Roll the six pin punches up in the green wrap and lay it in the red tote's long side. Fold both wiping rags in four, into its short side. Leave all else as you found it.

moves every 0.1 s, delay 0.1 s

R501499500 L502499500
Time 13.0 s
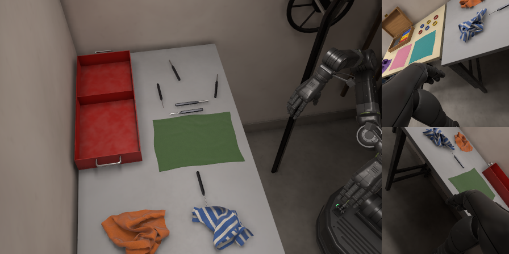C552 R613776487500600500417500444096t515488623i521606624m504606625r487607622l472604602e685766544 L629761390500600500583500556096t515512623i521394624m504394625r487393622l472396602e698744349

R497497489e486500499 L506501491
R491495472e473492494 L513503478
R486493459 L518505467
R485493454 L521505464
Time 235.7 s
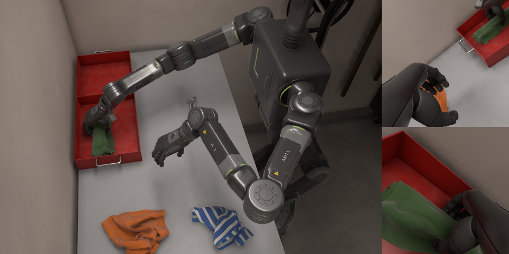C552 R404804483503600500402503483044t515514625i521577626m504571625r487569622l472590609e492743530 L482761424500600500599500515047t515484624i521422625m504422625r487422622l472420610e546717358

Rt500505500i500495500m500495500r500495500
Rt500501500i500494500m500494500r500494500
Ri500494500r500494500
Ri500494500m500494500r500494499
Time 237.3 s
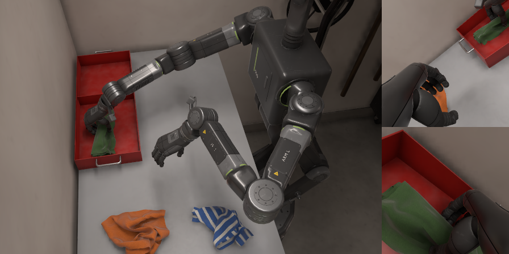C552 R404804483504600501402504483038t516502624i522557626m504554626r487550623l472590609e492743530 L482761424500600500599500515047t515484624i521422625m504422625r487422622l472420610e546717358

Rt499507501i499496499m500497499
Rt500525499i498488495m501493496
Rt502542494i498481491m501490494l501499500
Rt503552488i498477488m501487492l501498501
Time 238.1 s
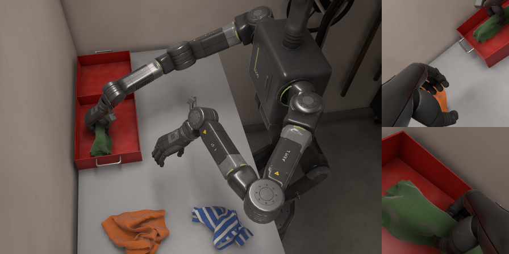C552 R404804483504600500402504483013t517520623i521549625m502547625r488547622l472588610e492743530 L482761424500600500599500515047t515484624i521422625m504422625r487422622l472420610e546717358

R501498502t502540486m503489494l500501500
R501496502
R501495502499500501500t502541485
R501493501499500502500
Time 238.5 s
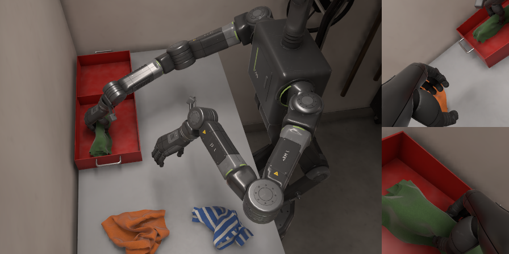C552 R404803483502600500402502483014t517519624i521549625m504547625r488547622l472587610e492744532 L482762424500600500599500515047t515484624i521422625m504422625r487422622l472420610e546717358

R501492501
R501492500500500502500t503542485
R500490500500500503500
R501489501499500504500
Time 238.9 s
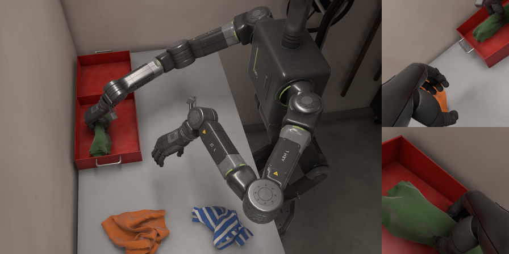C552 R404801483499600500401499483013t517519624i521549625m504546624r488547621l472588610e492744534 L482761424500600500599500515047t515484624i521422625m504422625r487422622l472420610e546717358

R501487501499500505500
R501487501499500505500
R501488500499500504500
R501489501499500504500
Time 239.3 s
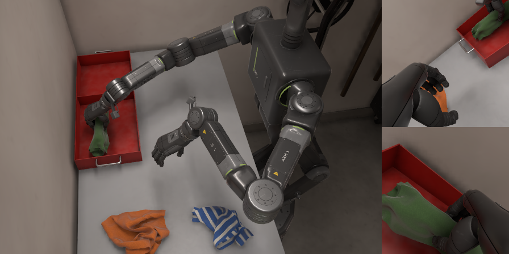C552 R403798483493600499402492483013t517519624i521549625m504546624r488547621l472588610e492745539 L482761424500600500599500515047t515484624i521422625m504422625r487422622l472420610e546717358

R500489501499500504500
R500489501499500504500
R501491500499500503500
hold
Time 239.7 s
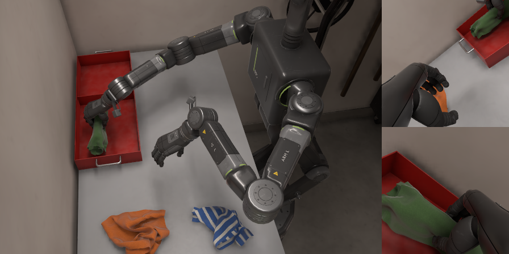C552 R403795483487599497402487483013t517519624i521549625m504545624r488546621l472588610e492746541 L482761424500600500599500515047t515484624i521422625m504422625r487422622l472420610e546717358

hold
Rt503543484
hold
hold
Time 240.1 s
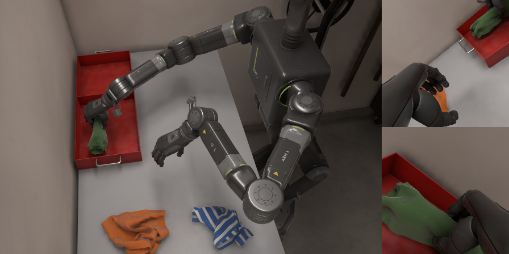C552 R403795483487599497402487483013t517519624i521548625m504545624r488546621l472588610e492746542 L482762424500600500599500515047t515484624i521422625m504422625r487422622l472420610e546717358

hold
hold
hold
hold
hold
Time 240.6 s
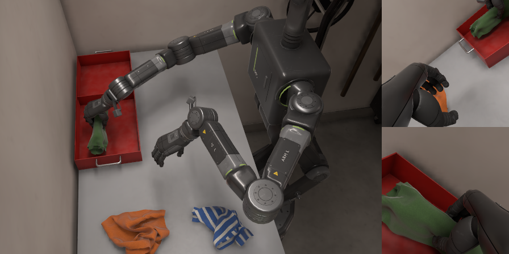C552 R403795483487599497402487483013t517519624i521548625m504545624r488546621l472588610e492746542 L482762424500600500599500515047t515484624i521422625m504422625r487422622l472420610e546717358

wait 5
R501497501
R501500501500500503500
R501502501499500506500
R501504502499500508500
R501503501499500509500
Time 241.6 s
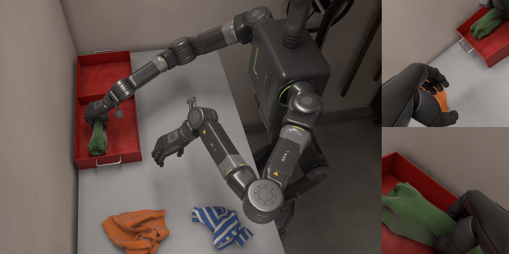C552 R403796483480598496403480483013t517519624i521548625m504545624r488546621l472588610e494748543 L482762424500600500599500515047t515484624i521422625m504422625r487422622l472420610e546717358

R502504501499500508500
R503503501499500506500
R505502501499500503500e502504505
R507502502499500502500e502504506
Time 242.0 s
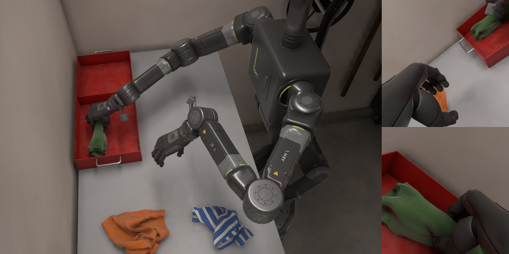C552 R403799483472596495406471484013t517519624i521548625m504545624r488546621l472588610e496752546 L482762424500600500599500515047t515484624i521422625m504422625r487422622l472420610e546717358

R507501502e502503505
R507501502e502503504
R508501502e502503504
R509501502e502503505
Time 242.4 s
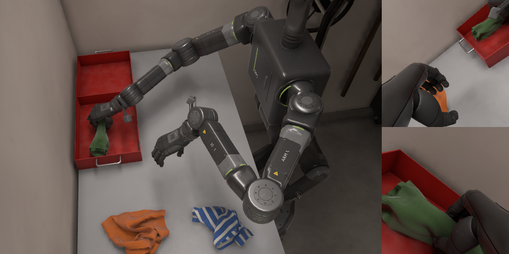C552 R406800483471595495406470484013t517519624i521548625m504545624r488546621l472588610e497754548 L482762424500600500599500515047t515484624i521422625m504422625r487422622l472420610e546717358

R510499502e502502505
R510499502e502502506
R511499503e502502506
R511499503
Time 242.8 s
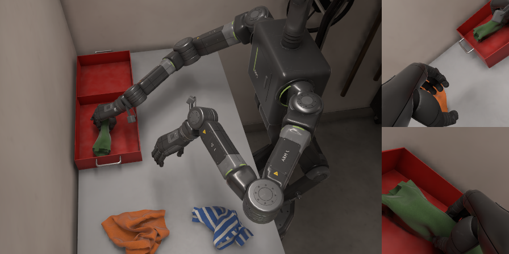C552 R409801484471595495406470484013t517519624i521548625m504545624r488546621l472588610e498755551 L482762424500600500599500515047t515484624i521422625m504422625r487422622l472420610e546717358

R511497502500500499500
R510498502
R510498503
R510498502501500499500
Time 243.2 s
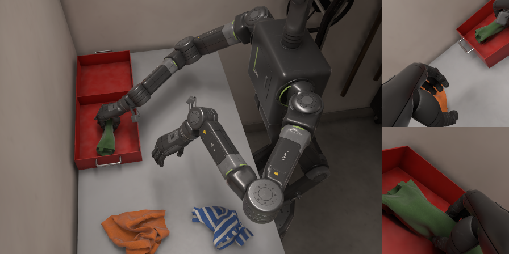C552 R413801484471596495406471484013t517519624i521548625m504545624r488546621l472588610e499756553 L482762424500600500599500515047t515484624i521422625m504422625r487422622l472420610e546717358

R507498502
hold
hold
R501497500
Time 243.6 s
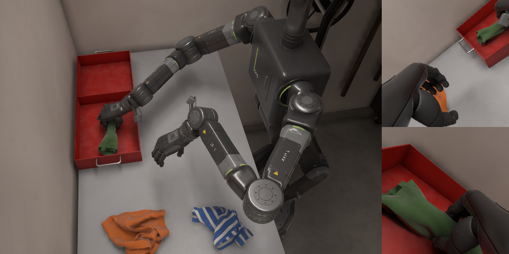C552 R415802485472596495406472484013t517519624i521548625m504545624r488546621l472588610e500756554 L482762424500600500599500515047t515484624i521422625m504422625r487422622l472420610e546717358

hold
hold
hold
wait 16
R501499501500500498500t502542485i497479489r500497498
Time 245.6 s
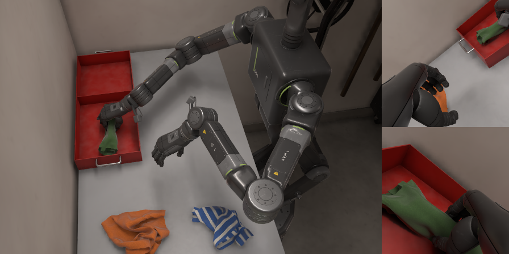C552 R415801484472596495406472484013t517519624i521548625m504545624r488546621l472588610e500756554 L482761424500600500599500515047t515484624i521422625m504422625r487422622l472420610e546717358

R501500501501500495500t501533491i499490495m500502499r499505500l501500500
R500499500501500493500t499510499i500514502m500519502r497521502l500500499
R500499500502500492500t498494500i500532501m500535501r499533502l501497500
R499500500502500492500t498489500i498535500m501532501r500527500l501498500
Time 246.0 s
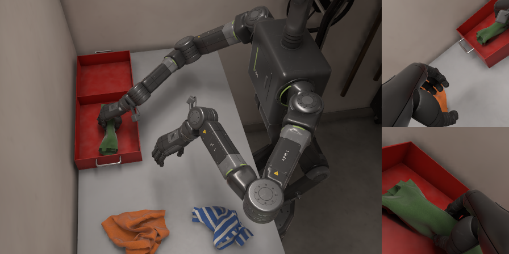C552 R415802484480598496404480483024t516523624i522561627m504563626r486565623l472585610e498754552 L482761424500600500599500515047t515484624i521422625m504422625r487422622l472420610e546717358

R499500501502500492500t498485500i498527497m501520499r500520498
R500501501501500492500t500493500i499510498r501509498l500503499
R500500501501500493500t500499501i500499500m500502500r501503499
R500501501501500493500r501500500
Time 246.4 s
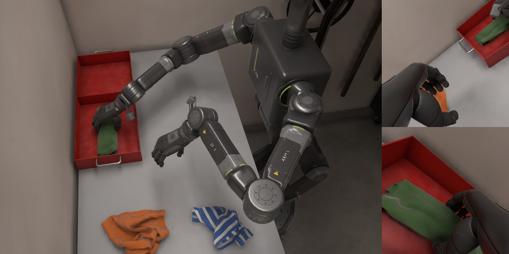C552 R414802484491600498402491483059t515510624i521585625m505583625r487584621l473582611e496752549 L482762424500600500599500515047t515484624i521422625m504422625r487422622l472420610e546717358

R499501501501500493500t500502500
hold
hold
R502499501
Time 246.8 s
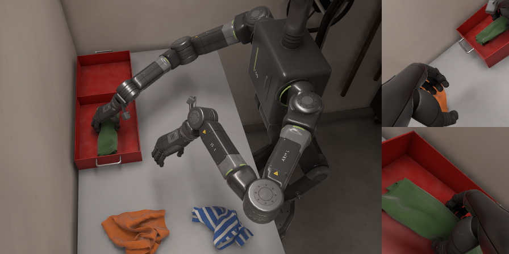C552 R414803484497600499402497483056t515512624i521583625m504583625r487583621l474582611e495750546 L482762424500600500599500515047t515484624i521422625m504422625r487422622l472420610e546717358

hold
hold
hold
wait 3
R500493501
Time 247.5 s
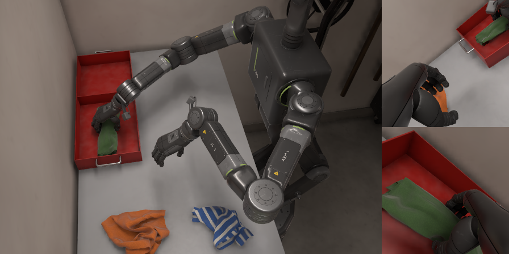C552 R414803484497600499401497483056t515512624i521583625m504583625r487583621l474582611e495750547 L482761424500600500599500515047t515484624i521422625m504422625r487422622l472420610e546717358

R500488501
R500484500
R501484500
R501482500e495491502
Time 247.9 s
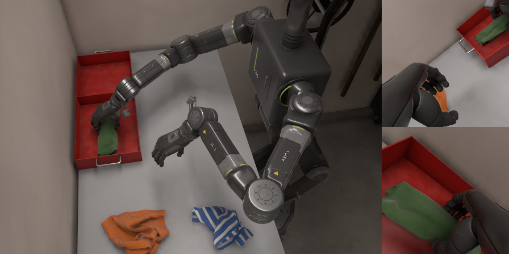C552 R414798484497600499401497483056t515512624i521583625m504583625r487583621l474582611e494749547 L482761424500600500599500515047t515484624i521422625m504422625r487422622l472420610e546717358

R502480500
R503473500
R505464498
R506458498
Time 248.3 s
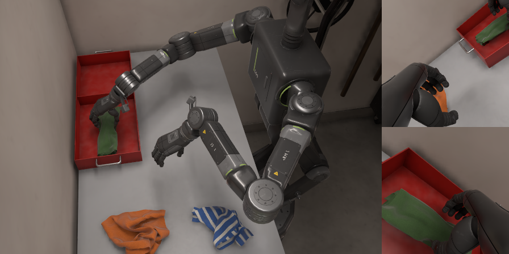C552 R415788484497600499401497483056t515512624i521583625m504583625r487583621l474582611e492745549 L482761424500600500599500515047t515484624i521422625m504422625r487422622l472420610e546717358

R507461497
R504474498
R502490500
hold
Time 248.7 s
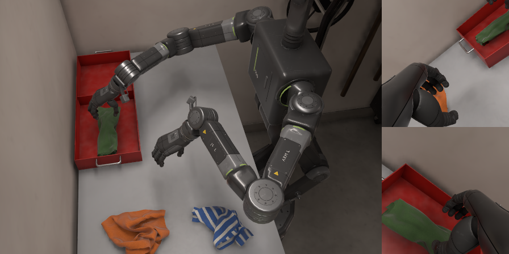C552 R417777483497600499401497483056t515512624i521583625m504583625r487583621l474582611e491741550 L482761424500600500599500515047t515484624i521422625m504422625r487422622l472420610e546717358

R501499501
hold
R501501510
R501506526500498501500
R500511540e508504535
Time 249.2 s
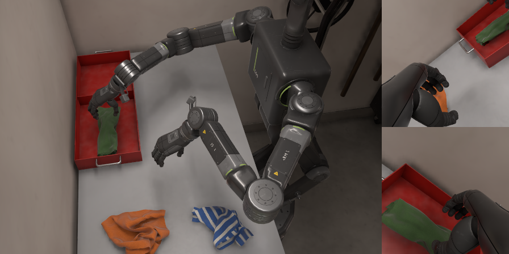C552 R417778485497600499402497483056t515512624i521583625m504583625r487583621l474582611e492742553 L482762424500600500599500515047t515484624i521422625m504422625r487422622l472420610e546717358

R500512545500497502500
R500513543
R500514541499497502500
R501517534
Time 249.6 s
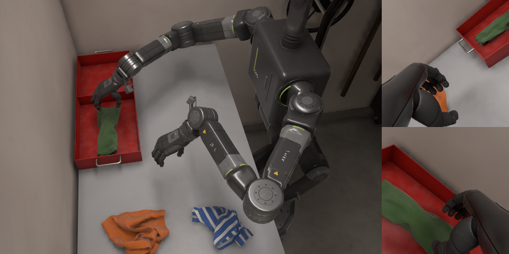C552 R417783502495600499402495480056t515512624i521583625m504583625r487583621l474582611e497744568 L482761424500600500599500515047t515484624i521422625m504422625r487422622l472420610e546717358

R501521525500498501500
R502524515500499501500
R502525512500499501500
R502522508
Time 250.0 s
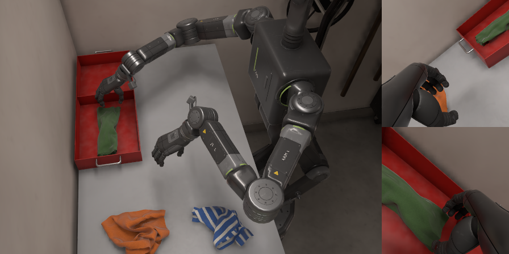C552 R417792511493600498403493477056t515512624i521583625m504583625r487583621l474582611e501748573 L482761424500600500599500515047t515484624i521422625m504422625r487422622l472420610e546717358

R501518506
R501515503
R501513501500500501500
R501511500
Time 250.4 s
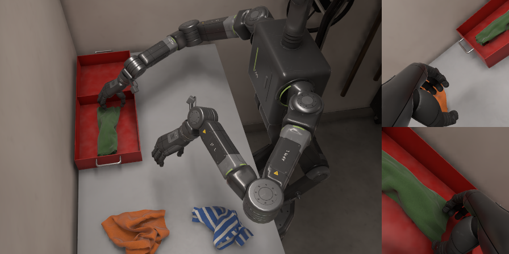C552 R417800513493600498403492477056t515512624i521583625m504583625r487583621l474582611e503750573 L482761424500600500599500515047t515484624i521422625m504422625r487422622l472420610e546717358

R501511500
R501509500
hold
hold
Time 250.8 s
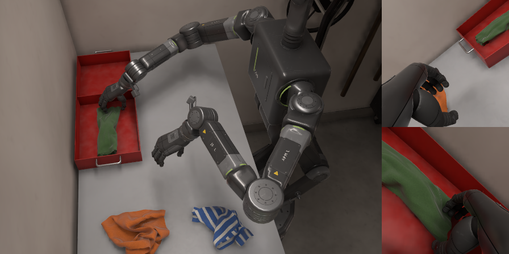C552 R417804513492600498403492476056t515511624i521583625m504583625r487583621l474582611e503752573 L482761424500600500599500515047t515484624i521422625m504422625r487422622l472420610e546717358

hold
R500501500499500501500t501505500i500495500m500495500r500495500l499504498
R500501500499500503500l499504498
R499501500t501505500i500495500m500495500r500495500l499504498
R498501500t500505500i500495500m500495500r500495500l499504498
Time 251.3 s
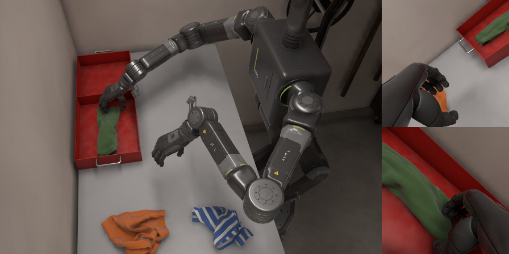C552 R417804513490599498403490476051t515513624i521578626m504579625r487579621l473582611e504752573 L482761424500600500599500515047t515484624i521422625m504422625r487422622l472420610e546717358

R497502500t500505500i500495500m500495500r500495500l499504498
R498502500i500495500m500495500r500495500l499505498
R498501500t500505500i500495500m500495500r500495500l499508498
R498501500i500495500m500495500r500495500
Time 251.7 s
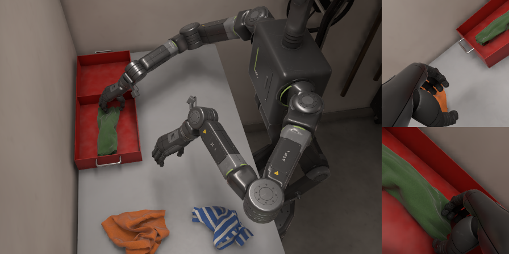C552 R416804513490599497403490476043t514514624i521573626m505573625r487573621l473583611e503752572 L482761424500600500599500515047t515484624i521422625m504422625r487422622l472420610e546717358

R497501500t501505500i500494500m499495500r500495500e498497499
R498501500t501505500i500494500m499495500r500495500
R498501500i500494500m500495500r500495500
R498501500t500504500i500494500m500495500r500495500
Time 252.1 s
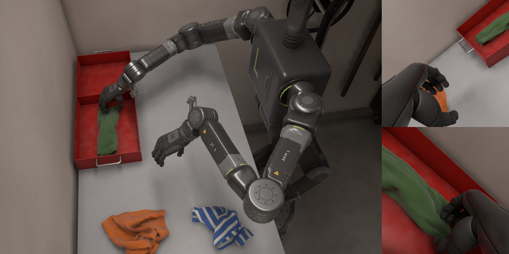C552 R415804512490599498403490476033t515518624i521566626m504567625r487567621l472590609e502751571 L482761424500600500599500515047t515484624i521422625m504422625r487422622l472420610e546717358

R498501500t500505500i500494500m500495500r500495500
R498501500i500494500m500495500r500495500
R498501500t500505500i500494500m500494500r500495500
R498501500t500505500i500494500m500494500r500495500
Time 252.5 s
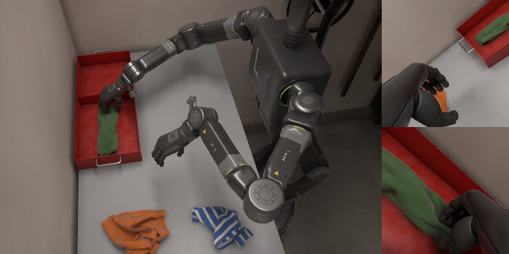C552 R413804512490599497403489476023t515522624i521559626m504560626r488561622l472590609e502751570 L482761424500600500599500515047t515484624i521422625m504422625r487422622l472420610e546717358

R498501500t500505500i500493500m500494500r500495500
R498501500t500505500i500493499m500494500r500495500
R498501500t500505500i500492498m500494500r500495500
R498501500t500506500m500494499r500495500
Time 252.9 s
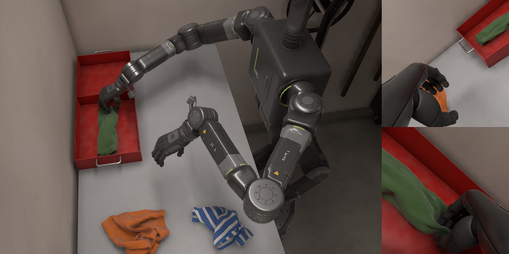C552 R412804512490599497403489476011t515526624i521551626m504553626r488555622l472590609e501751569 L482761424500600500599500515047t515484624i521422625m504422625r487422622l472420610e546717358

Rt500506500m500494500r500495500
Rt500506500m500496500r500495500
Rt500507500r500496500
Rt500508499
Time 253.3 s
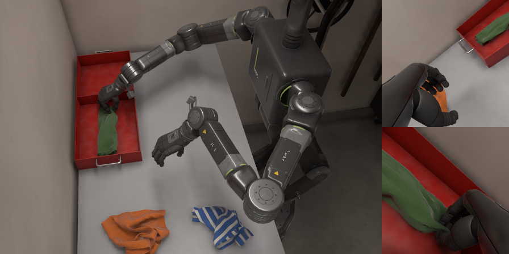C552 R412804512490599497403489476004t515529625i521548625m504548626r488549622l472590609e501751569 L482761424500600500599500515047t515484624i521422625m504422625r487422622l472420610e546717358

Rt500510499
Rt501512497i499497499m501497498
Rt502528490i498489495m501492496l500499500
Rt505541480i497480490m501488493
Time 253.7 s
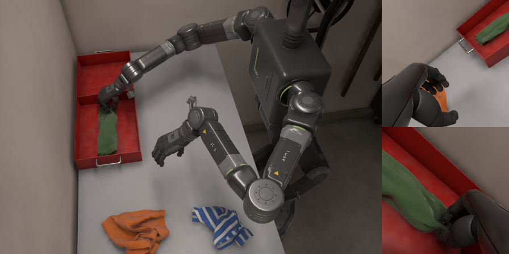C552 R412804512489599498403489476002t515532625i520549625m504548626r488547622l472590609e501751569 L482761424500600500599500515047t515484624i521422625m504422625r487422622l472420610e546717358

Rt506544476i498477488m501487492l500498501
Rl500497501
hold
Rl501499500
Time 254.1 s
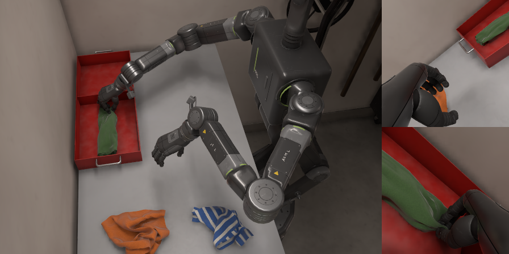C552 R412804512489599498403489476001t516534625i521549625m505549626r488547622l473586610e501751569 L482761424500600500599500515047t515484624i521422625m504422625r487422622l472420610e546717358

hold
hold
hold
Rl500499500
hold
hold
hold
Rl500499500
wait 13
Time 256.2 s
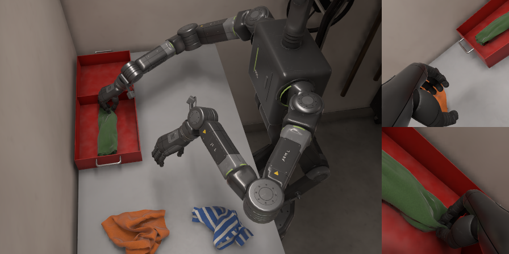C552 R412804512489599497403489476000t516534625i521549625m505549626r488547622l473585610e501751569 L482761424500600500599500515047t515484624i521422625m504422625r487422622l472420610e546717358

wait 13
R499498501500500499500
R497495501500500498500
R495492500500500498500
R495491499501500498500
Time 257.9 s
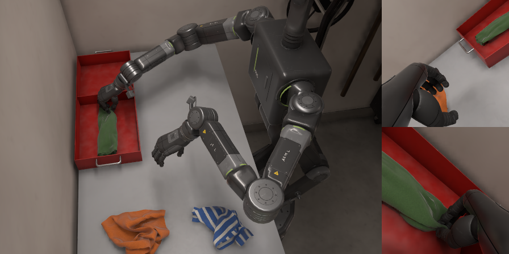C552 R411803512491600498403491476000t516534625i521549625m505549626r488547622l473585610e500750568 L482762424500600500599500515047t515484624i521422625m504422625r487422622l472420610e546717358

R495492499501500497500
R494494499501500497500
R494497499501500497500
R494500499501500496500
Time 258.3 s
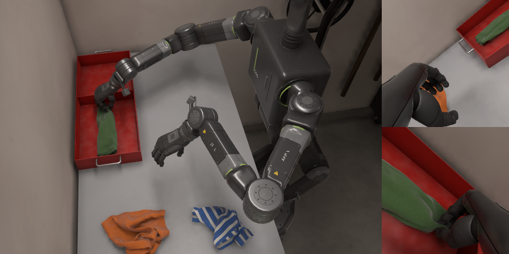C552 R408801511495600499403495476000t516534625i521549625m505549626r488547622l473585610e497748564 L482761424500600500599500515047t515484624i521422625m504422625r487422622l472420610e546717358

R494502500501500496500
R495503499501500497500
R497501499
R499500500500500499500
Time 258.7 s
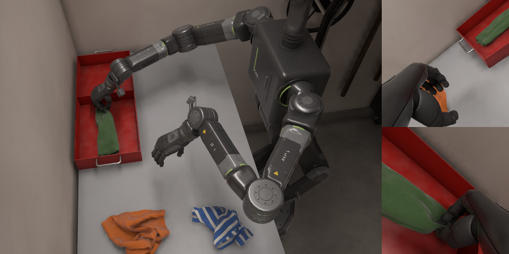C552 R406802511500600500403500476000t516534625i521549625m505549626r488547622l473585610e495746560 L482761424500600500599500515047t515484624i521422625m504422625r487422622l472420610e546717358

hold
hold
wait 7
Rt504539480i498479489m500489493r500501500l500499500
R501498500t502523490i499493496m499500497r499509501l500495500
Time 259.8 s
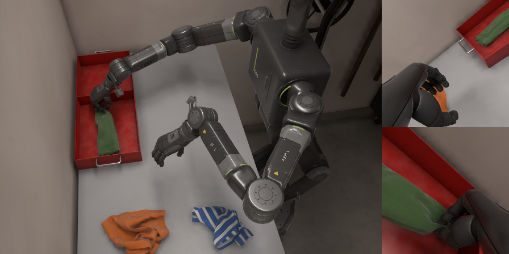C552 R406802511501600500403501476000t516534625i521549625m505549626r488547622l473584610e495746559 L482761424500600500599500515047t515484624i521422625m504422625r487422622l472420610e546717358

Rt500501498i500512501m499514499r500516501l500489500
R500497500t499491500i500518501m499519500r500518501l499491500
Rt499487500i500519500m500518500r500511500l500495500
R501497500t499488501i500512499m500510500r500508499l500496499
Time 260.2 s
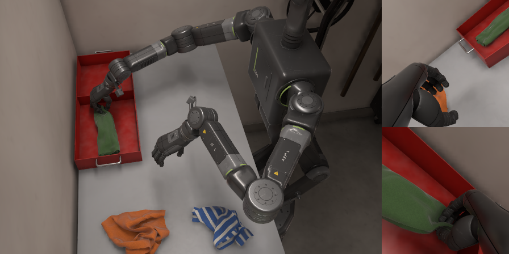C552 R405802511501600500403501476023t515528624i521566626m504567625r487565623l472574610e495746559 L482761424500600500599500515047t515484624i521422625m504422625r487422622l472420610e546717358

Rt500496500i500504499m500503500
R501497501m500499500
Ri500499500
R501497500t500502500i500501500m501500500r500499500l500499500
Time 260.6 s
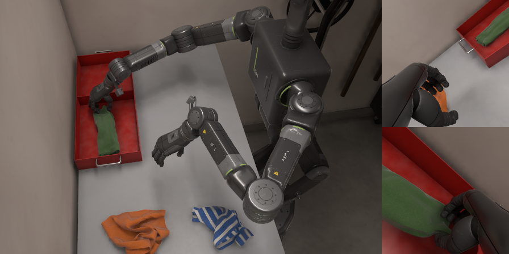C552 R405801511501600500403501476030t515524624i521570625m504569625r487569622l472571609e495746560 L482761424500600500599500515047t515484624i521422625m504422625r487422622l472420610e546717358

Rt501508499i500497500m500499500r500496500l500496500
R501497500t501514497i500494499m500498499
R501496501t501515496i500492498m500496499
R500493501t500494501i500502500m500501500r500503500l500503500
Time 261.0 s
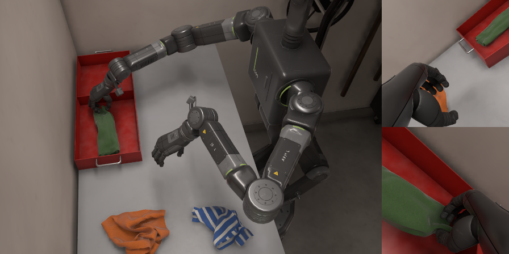C552 R406801511501600500403501476014t516536622i521564624m504567624r487565622l472567609e495746560 L482761424500600500599500515047t515484624i521422625m504422625r487422622l472420610e546717358

R500488500m500502501r500504500
R501484500t499488503
R501482500
R502482500
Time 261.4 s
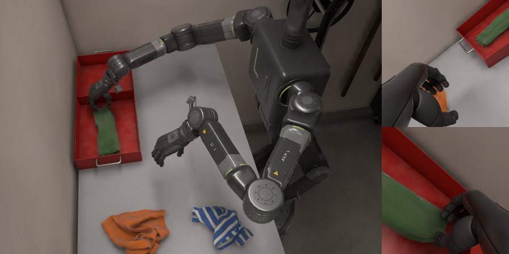C552 R405795511501600500403501476028t515525624i521569625m504569625r487569622l472571609e494744561 L482761424500600500599500515047t515484624i521422625m504422625r487422622l472420610e546717358

R503481499
R505478498
R509473497
R513469495e499488510
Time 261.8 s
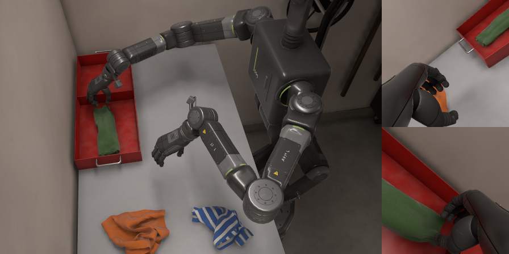C552 R407787510500600500403500476029t515525625i521569625m504569625r487569622l472571609e494741563 L482761424500600500599500515047t515484624i521422625m504422625r487422622l472420610e546717358

R517468493
R519469490
R525474482
R530478474500499500500
